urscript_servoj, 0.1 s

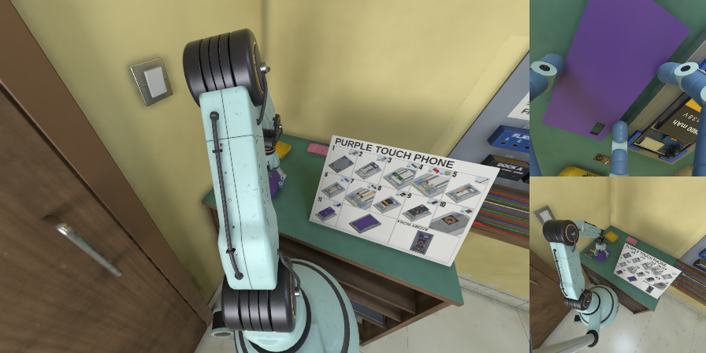R joints 101 28 112 16 44 -80, -109 -453 31, 0 0 -100, 84 -54 0, 89, tips 0 -61 146, 41 26 147, -41 26 148. Torso joints 143. Base. Head -97 43. Camera -26 128 599, -9 -73 -68, -99 13 0
servoj([1.7641, 0.4828, 1.9478, 0.2834, 0.7694, -1.4010])
rq_move(96)
set_thumb([0.000, -0.061, 0.146])
set_index([0.041, 0.026, 0.147])
set_middle([-0.041, 0.026, 0.148])
set_torso([0.143])
set_base([0.000, 0.000, 0.0000])
set_head([-1.6976, 0.7485])

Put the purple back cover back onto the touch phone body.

servoj([1.7621, 0.4695, 1.9365, 0.2765, 0.7924, -1.3893])
rq_move(122)
set_thumb([0.000, -0.056, 0.147])
set_index([0.040, 0.023, 0.148])
set_middle([-0.041, 0.023, 0.148])
set_base([0.000, 0.000, -0.0001])
